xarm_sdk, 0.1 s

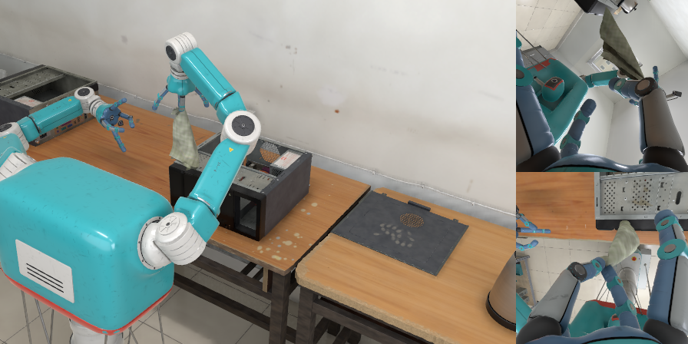R 453 34 409, 24 25 -94, -67 -65 -35, 0, tips 0 -4 124, 75 0 122, 0 8 125, -75 0 122. L 466 277 260, -14 -98 -14, 99 -14 0, 26, tips 0 20 123, 96 0 108, 0 -20 123, -96 0 108. Camera -761 -968 1137, 73 44 -52, 53 -85 3
right.set_servo_cartesian([453.4, 33.8, 409.3, -159.8, 0.5, -45.8])
right.set_gripper_position(0)
right.move_thumb(0.0, -4.3, 124.5)
right.move_index(75.1, 0.0, 121.8)
right.move_middle(0.0, 7.8, 125.1)
right.move_ring(-75.0, 0.0, 122.2)
left.set_servo_cartesian([466.4, 276.7, 260.4, -178.2, 81.7, 83.8])
left.set_gripper_position(174)
left.move_thumb(0.0, 19.6, 123.1)
left.move_index(96.2, 0.0, 108.3)
left.move_middle(0.0, -19.5, 123.2)
left.move_ring(-96.2, 0.0, 108.3)

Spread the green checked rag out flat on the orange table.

right.set_servo_cartesian([432.9, 38.9, 417.9, -160.1, 0.1, -40.8])
right.move_thumb(0.0, 6.5, 118.7)
right.move_index(75.7, 0.0, 122.1)
right.move_middle(0.0, -8.7, 115.5)
left.set_servo_cartesian([466.4, 276.5, 259.9, -178.8, 81.8, 83.3])
left.set_gripper_position(173)
left.move_index(96.2, 0.0, 108.2)
left.move_ring(-96.2, 0.0, 108.2)
